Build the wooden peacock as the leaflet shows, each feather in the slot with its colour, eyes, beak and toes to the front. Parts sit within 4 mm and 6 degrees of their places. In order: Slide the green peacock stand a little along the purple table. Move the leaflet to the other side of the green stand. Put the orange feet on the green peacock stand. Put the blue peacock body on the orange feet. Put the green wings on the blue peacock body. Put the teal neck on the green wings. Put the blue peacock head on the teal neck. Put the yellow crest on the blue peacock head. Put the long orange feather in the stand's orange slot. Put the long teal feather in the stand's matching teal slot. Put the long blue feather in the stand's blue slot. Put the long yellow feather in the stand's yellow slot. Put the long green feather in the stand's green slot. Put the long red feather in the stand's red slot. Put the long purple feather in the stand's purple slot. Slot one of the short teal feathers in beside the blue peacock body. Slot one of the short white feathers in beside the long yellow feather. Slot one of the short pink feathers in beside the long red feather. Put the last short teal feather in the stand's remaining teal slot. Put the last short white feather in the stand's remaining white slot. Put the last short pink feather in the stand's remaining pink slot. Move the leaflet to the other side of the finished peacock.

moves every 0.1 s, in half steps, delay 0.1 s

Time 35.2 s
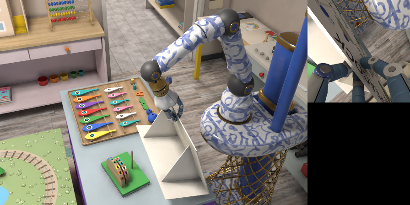C538 R519710495540591510566479428000t500493646i509505647m494502646e560624526

R485484448500536500500
R481484438498540500500
R477484432498544500500
R475484430500546500500
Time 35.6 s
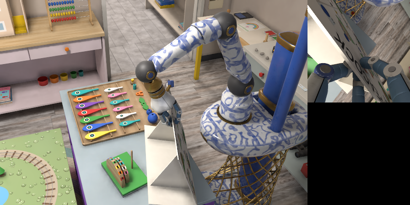C538 R515707483541591499544479413000t500493646i509505647m494502646e556627523

R471486430500546500500
R469488430498548500500
R465490430498548500500
R461492432498546500500
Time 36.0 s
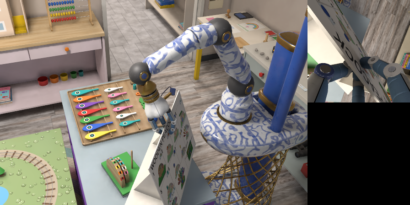C538 R509704467539591485511479403000t500493646i509505647m494502646e551631518

R459494432498546500500
R457496436498548500500
R455498438498548500500
R453500442498546502500
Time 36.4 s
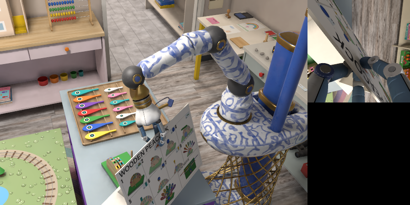C538 R499703451532591473477480405000t500493646i509505647m494502646e546636512

R449502443498548502500
R449502447498548500500
R448504453500546500500e488528470
R446506459500546502500
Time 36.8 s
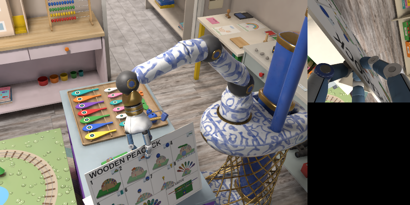C538 R488704439521591463445480419000t500493646i509505647m494502646e542643506

R446508461498548502500
R446508469498548502500
R448508475500548502500
R450508479500548502500
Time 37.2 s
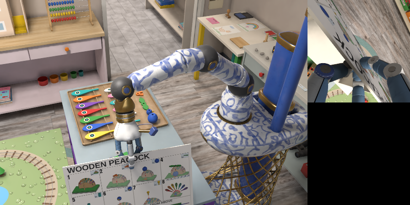C538 R476706431507591459420481443000t500493646i509505647m494502646e540649501

R452508484498546502500
R452508490498546502500
R454510496500548502500
R458508500500546502500
